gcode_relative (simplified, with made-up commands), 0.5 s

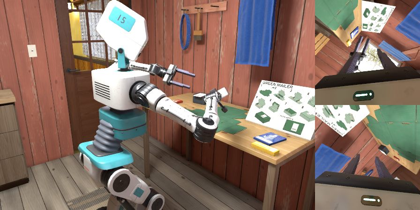R 592 -243 985, 87 46 -17, -47 68 -56, 60. L 492 -89 1060, 45 -87 -23, 66 15 74, 75. Base. Camera -591 -1115 1357, 60 75 -29, 78 -63 -1

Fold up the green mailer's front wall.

T1 G91 G1 X25.5 Y39.3 Z9.5 A-25.5 B-19.2 C16.4 S60.0
T2 G91 G1 X-23.9 Y8.8 Z-6.4 A11.5 B-23.1 C-17.6 S75.3
